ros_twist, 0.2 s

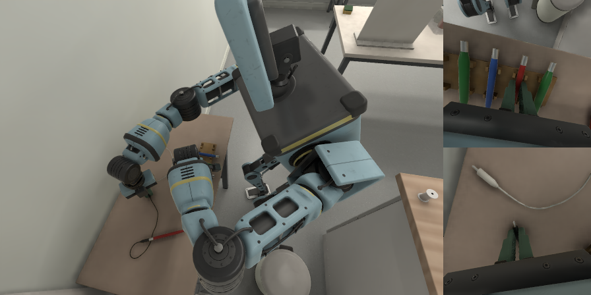R 613 61 13, 0 0 -100, -96 -29 0, 8. L 417 74 23, 0 0 -100, 43 90 0, 9. Base. Camera 367 399 750, -10 -54 -84, -97 23 -4

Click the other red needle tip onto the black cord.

right_twist: {linear: {x: 0.000, y: 0.000, z: 0.007}, angular: {x: 0.00, y: 0.00, z: 0.00}}
right_gripper: {position: 0.000}
left_twist: {linear: {x: -0.001, y: 0.000, z: 0.017}, angular: {x: 0.00, y: 0.00, z: 0.00}}
left_gripper: {position: 0.000}
cmd_vel: {linear: {x: 0.000, y: 0.000}, angular: {z: 0.00}}
